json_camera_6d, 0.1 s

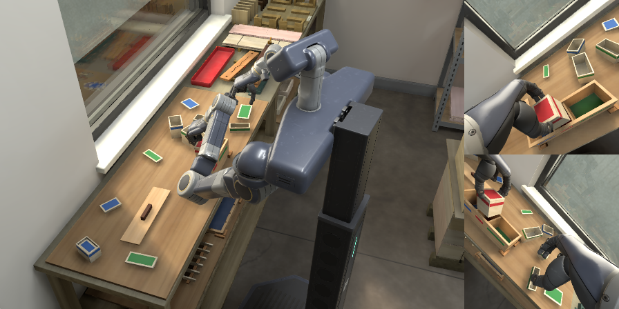R 46 -215 1941, 2 77 64, -100 -5 9, 43, tips 15 17 125, 23 76 125, 7 76 125, -10 41 66, -22 39 60. L -110 -44 1811, 9 73 68, 93 17 -31, 51, tips 15 -13 124, 24 -78 125, 6 -78 125, -10 -42 56, -22 -42 51. Base. Camera 2117, -2 -77 -64
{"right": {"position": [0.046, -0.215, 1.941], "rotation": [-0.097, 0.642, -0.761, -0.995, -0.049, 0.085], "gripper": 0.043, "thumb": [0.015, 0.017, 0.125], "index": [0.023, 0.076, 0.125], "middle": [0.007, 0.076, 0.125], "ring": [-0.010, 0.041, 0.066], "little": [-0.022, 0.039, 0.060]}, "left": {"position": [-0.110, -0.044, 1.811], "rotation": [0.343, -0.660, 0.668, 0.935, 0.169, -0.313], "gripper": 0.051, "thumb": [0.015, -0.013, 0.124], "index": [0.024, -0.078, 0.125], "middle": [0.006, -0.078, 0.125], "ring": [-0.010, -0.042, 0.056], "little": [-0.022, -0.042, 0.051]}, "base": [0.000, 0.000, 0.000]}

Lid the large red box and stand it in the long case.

{"right": {"position": [0.046, -0.215, 1.941], "rotation": [-0.097, 0.642, -0.760, -0.995, -0.049, 0.085], "gripper": 0.043, "thumb": [0.015, 0.018, 0.125], "index": [0.024, 0.076, 0.125], "middle": [0.007, 0.075, 0.125], "ring": [-0.010, 0.041, 0.066], "little": [-0.021, 0.039, 0.059]}, "left": {"position": [-0.110, -0.042, 1.813], "rotation": [0.344, -0.658, 0.670, 0.934, 0.167, -0.316], "gripper": 0.036, "thumb": [0.016, -0.036, 0.120], "index": [0.023, -0.067, 0.123], "middle": [0.006, -0.067, 0.122], "ring": [-0.010, -0.042, 0.056], "little": [-0.021, -0.042, 0.052]}, "base": [0.000, 0.000, 0.000]}
